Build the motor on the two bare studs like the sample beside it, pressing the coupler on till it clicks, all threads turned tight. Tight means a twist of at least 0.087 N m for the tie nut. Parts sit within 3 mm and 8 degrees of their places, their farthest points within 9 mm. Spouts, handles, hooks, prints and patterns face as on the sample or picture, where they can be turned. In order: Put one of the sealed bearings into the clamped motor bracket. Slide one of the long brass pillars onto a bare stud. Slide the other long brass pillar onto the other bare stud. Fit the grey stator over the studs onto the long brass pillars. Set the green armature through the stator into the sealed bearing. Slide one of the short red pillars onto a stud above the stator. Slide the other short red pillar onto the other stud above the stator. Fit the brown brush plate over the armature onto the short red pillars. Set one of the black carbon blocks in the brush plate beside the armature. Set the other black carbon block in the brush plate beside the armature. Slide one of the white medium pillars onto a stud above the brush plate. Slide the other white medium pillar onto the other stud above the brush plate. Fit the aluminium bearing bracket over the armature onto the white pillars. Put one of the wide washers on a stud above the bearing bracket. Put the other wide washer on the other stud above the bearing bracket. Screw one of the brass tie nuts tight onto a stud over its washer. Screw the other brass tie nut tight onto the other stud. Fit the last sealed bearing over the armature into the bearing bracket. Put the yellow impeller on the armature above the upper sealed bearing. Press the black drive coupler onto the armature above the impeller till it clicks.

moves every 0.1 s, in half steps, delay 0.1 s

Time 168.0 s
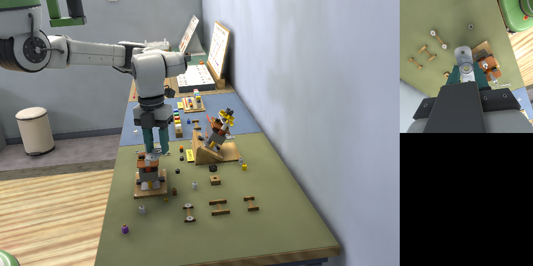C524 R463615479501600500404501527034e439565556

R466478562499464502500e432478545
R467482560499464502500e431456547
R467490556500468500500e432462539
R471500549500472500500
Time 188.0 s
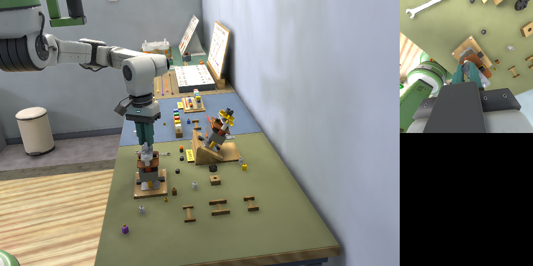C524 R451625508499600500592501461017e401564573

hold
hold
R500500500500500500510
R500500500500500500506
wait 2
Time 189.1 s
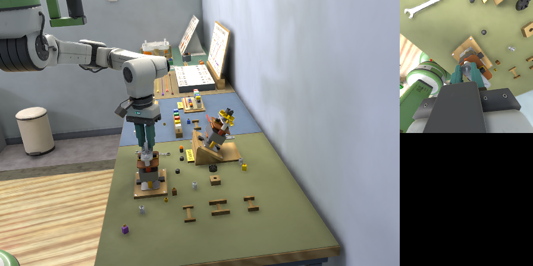C524 R451625508499600500592501461023e401564573

R500444500
R500440500
R500454500e509466503
R498474499e506476502
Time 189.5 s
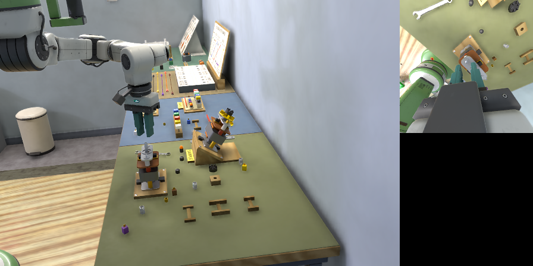C524 R451615508499600500592501461023e402559574

Re503494499
R500498500
hold
hold
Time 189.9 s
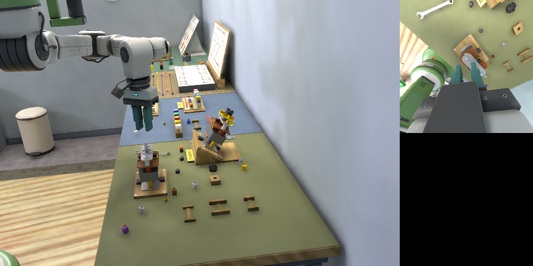C524 R451611508499600500592501461023e403556574

B501503500
B503510500
B506521500
B509532500
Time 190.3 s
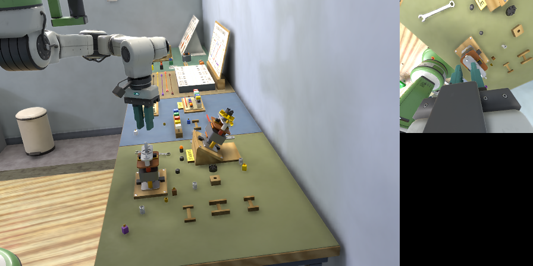C524 R452611511499600500592501461023e403556576

B512541500
B514549500
B516555500
B517558500
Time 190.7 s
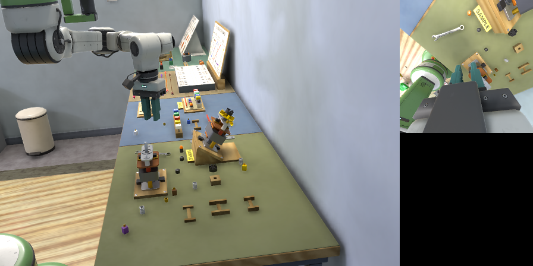C524 R455611532499600500592501461023e406556595

B517560500
B517560500
B516558500
B515553500
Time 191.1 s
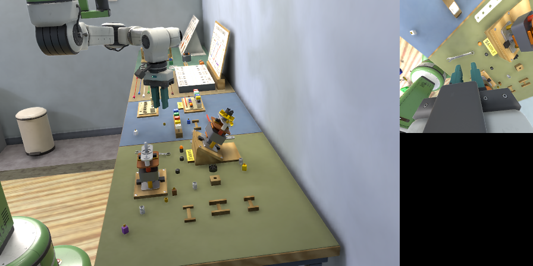C524 R460611559499600500592501461023e411556622

B513546500
B511538500
B509528500
B505518500
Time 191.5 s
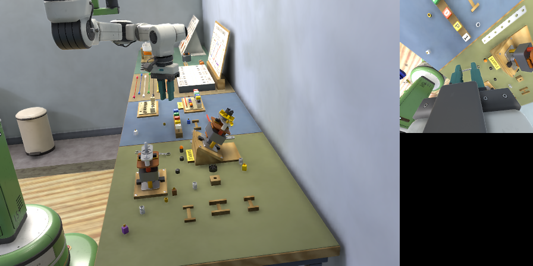C524 R463611579499600500592501461023e414556644

hold
hold
hold
hold
